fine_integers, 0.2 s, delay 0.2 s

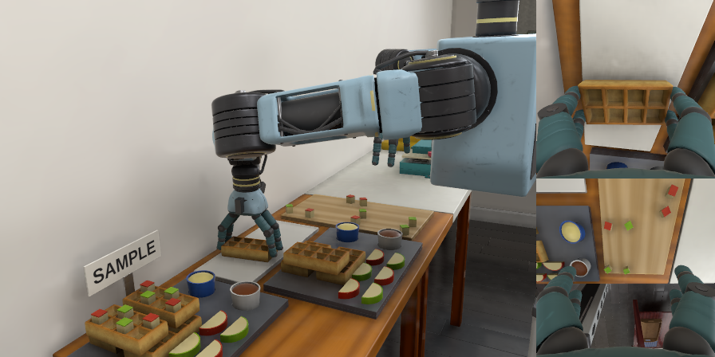R 316 -236 1041, 0 0 -100, 10 -100 0, 112, tips 19 -71 128, 19 71 128, -19 71 128, -19 -72 128. L 514 94 884, 0 0 -100, -97 -23 0, 112, tips 19 64 131, 19 -64 131, -19 -64 131, -19 64 131. Base. Camera -127 889 1331, 57 -78 -28, -81 -58 -4
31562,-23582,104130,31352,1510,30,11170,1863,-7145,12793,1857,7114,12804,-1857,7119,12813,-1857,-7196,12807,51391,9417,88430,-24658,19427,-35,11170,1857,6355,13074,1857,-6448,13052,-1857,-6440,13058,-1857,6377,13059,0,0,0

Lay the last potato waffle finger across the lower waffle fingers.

31567,-23591,104122,31346,1511,26,11170,1862,-7109,12769,1857,7146,12789,-1857,7149,12799,-1857,-7130,12795,50757,8666,90067,-24658,19426,-30,9198,1857,5696,13302,1857,-5346,13359,-1857,-5452,13389,-1857,5435,13400,-18,-21,0
